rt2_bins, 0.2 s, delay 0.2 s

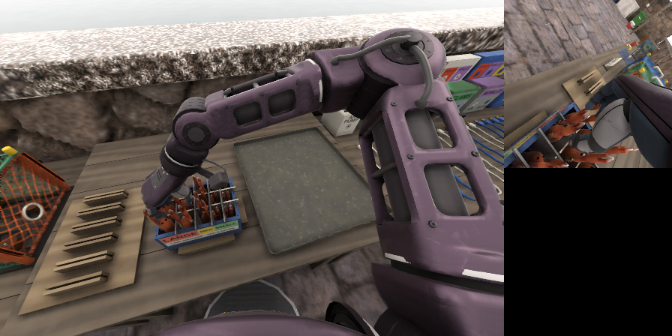R 295 155 190, 8 3 -100, -49 87 -1, 26, tips 12 13 104, 12 66 105, 5 37 63, -8 34 56, -18 33 50. Base. Head -1 50. Camera 128 -3 516, 64 -2 -77, -3 -100 0

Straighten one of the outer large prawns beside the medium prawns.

0 128 128 127 128 128 128 180 128 130 128 128 125 128 128 128 128 128 128 128 128 128 128 128 128 128 128 128
